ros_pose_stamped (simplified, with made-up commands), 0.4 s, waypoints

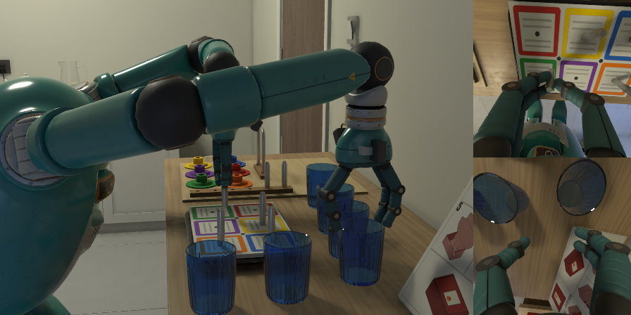R 586 -388 139, -1 3 -100, 97 25 0, 70, tips 0 -44 145, 12 43 146, -12 43 146. L 413 -27 114, 1 3 -100, 0 -100 -3, 2, tips 0 11 145, 12 -9 146, -12 -8 146. Base. Camera 294 -1209 436, 12 97 -22, 99 -13 -1
right_pose: {position: {x: 0.5864, y: -0.3883, z: 0.1390}, orientation: {x: -0.611, y: -0.792, z: -0.008, w: 0.011}}
right_gripper: {position: 0.0699}
right_thumb: {thumb_x: 0.0000, thumb_y: -0.0442, thumb_z: 0.1450}
right_index: {index_x: 0.0115, index_y: 0.0430, index_z: 0.1462}
right_middle: {middle_x: -0.0115, middle_y: 0.0426, middle_z: 0.1464}
left_pose: {position: {x: 0.4130, y: -0.0270, z: 0.1138}, orientation: {x: -1.000, y: 0.001, z: -0.004, w: 0.017}}
left_gripper: {position: 0.0021}
left_thumb: {thumb_x: 0.0000, thumb_y: 0.0106, thumb_z: 0.1447}
left_index: {index_x: 0.0115, index_y: -0.0088, index_z: 0.1463}
left_middle: {middle_x: -0.0115, middle_y: -0.0084, middle_z: 0.1462}
base: {forward: 0.0000, left: 0.0000, turn_left: 0.000}

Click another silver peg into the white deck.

right_pose: {position: {x: 0.5863, y: -0.3883, z: 0.1385}, orientation: {x: -0.611, y: -0.791, z: -0.013, w: 0.014}}
right_thumb: {thumb_x: 0.0000, thumb_y: -0.0448, thumb_z: 0.1455}
right_index: {index_x: 0.0115, index_y: 0.0434, index_z: 0.1462}
right_middle: {middle_x: -0.0115, middle_y: 0.0431, middle_z: 0.1471}
left_pose: {position: {x: 0.3898, y: -0.0881, z: 0.1031}, orientation: {x: -1.000, y: -0.002, z: -0.001, w: 0.019}}
left_gripper: {position: 0.0000}
left_thumb: {thumb_x: 0.0000, thumb_y: 0.0032, thumb_z: 0.1414}
left_index: {index_x: 0.0115, index_y: -0.0019, index_z: 0.1434}
left_middle: {middle_x: -0.0115, middle_y: -0.0032, middle_z: 0.1438}
base: {forward: -0.0001, left: 0.0003, turn_left: 0.000}
